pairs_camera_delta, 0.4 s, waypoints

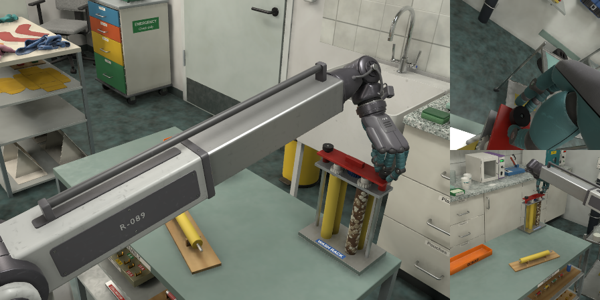R 368 49 1036, -1 87 49, 48 44 -76, 26, tips 16 26 122, 24 68 123, 7 68 123, -9 32 78, -18 32 70. Base. Camera 818, 2 -87 -49

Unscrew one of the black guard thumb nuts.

position x=+0 y=+0 z=+0 rotation rx=+0.3 ry=-14.2 rz=-8.0 grip=-20 thumb thumb_x=+1 thumb_y=+10 thumb_z=-2 index index_x=-1 index_y=-8 index_z=-1 middle middle_x=-1 middle_y=-8 middle_z=-2 ring ring_x=+0 ring_y=-1 ring_z=-2 little little_x=+1 little_y=+0 little_z=-1 | base forward=+0 left=+0 turn_left=+0.0
